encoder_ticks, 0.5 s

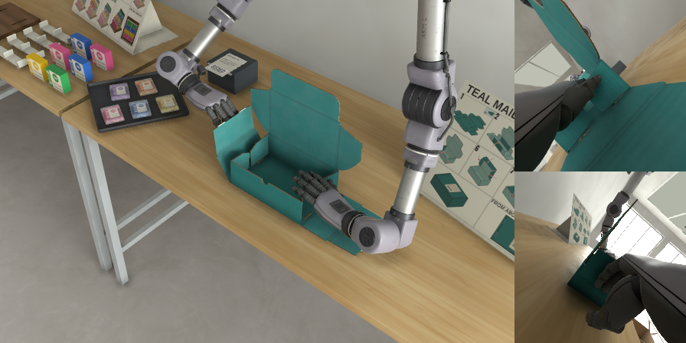R joints -21 23 69 -91 85 48, 178 -204 898, -5 47 -88, -9 88 47, 41, tips 15 19 124, 23 75 125, 5 75 126, -13 75 122, -34 76 109. L joints -6 11 33 -97 88 19, 178 131 813, 1 -60 -80, 20 78 -59, 29, tips 56 -104 74, 30 -142 98, 5 -154 102, -20 -145 98, -44 -123 85. Torso joints 681. Base. Camera 1031 789 1915, -52 -53 -67, -72 70 0
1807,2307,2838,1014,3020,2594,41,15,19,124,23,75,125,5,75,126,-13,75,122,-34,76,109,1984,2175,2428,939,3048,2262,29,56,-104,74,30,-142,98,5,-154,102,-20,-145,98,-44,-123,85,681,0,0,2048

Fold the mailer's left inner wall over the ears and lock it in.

1776,2243,2922,968,3010,2648,41,15,19,124,23,75,126,5,75,125,-14,75,122,-35,76,110,1980,2170,2416,925,3014,2243,14,55,-105,73,28,-128,111,5,-153,101,-20,-144,98,-41,-114,93,679,0,0,2048
